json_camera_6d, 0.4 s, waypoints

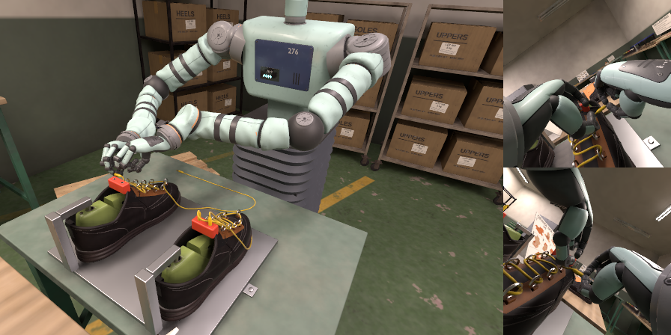R -328 20 659, -1 92 -40, -16 -39 -91, 0, tips 15 34 90, 16 45 91, 6 38 55. L -294 12 651, -55 83 9, 33 12 94, 6, tips 15 -26 91, 15 -52 91, 5 -37 62. Base. Camera 491, 6 -86 -50
{"right": {"position": [-0.328, 0.020, 0.659], "rotation": [0.987, -0.051, -0.151, -0.159, -0.394, -0.905], "gripper": 0.000, "thumb": [0.015, 0.034, 0.090], "index": [0.016, 0.045, 0.091], "middle": [0.006, 0.038, 0.055]}, "left": {"position": [-0.294, 0.012, 0.651], "rotation": [-0.768, -0.541, 0.343, 0.333, 0.120, 0.935], "gripper": 0.006, "thumb": [0.015, -0.026, 0.091], "index": [0.015, -0.052, 0.091], "middle": [0.005, -0.037, 0.062]}, "base": [0.000, 0.000, 0.000]}

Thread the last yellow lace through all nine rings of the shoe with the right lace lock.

{"right": {"position": [-0.332, 0.017, 0.664], "rotation": [0.983, 0.034, -0.182, -0.156, -0.382, -0.911], "gripper": 0.000, "thumb": [0.015, 0.036, 0.089], "index": [0.016, 0.042, 0.090], "middle": [0.006, 0.037, 0.055]}, "left": {"position": [-0.298, 0.012, 0.653], "rotation": [-0.722, -0.601, 0.343, 0.342, 0.120, 0.932], "gripper": 0.006, "thumb": [0.015, -0.026, 0.091], "index": [0.015, -0.052, 0.092], "middle": [0.005, -0.037, 0.062]}, "base": [0.000, 0.000, 0.000]}
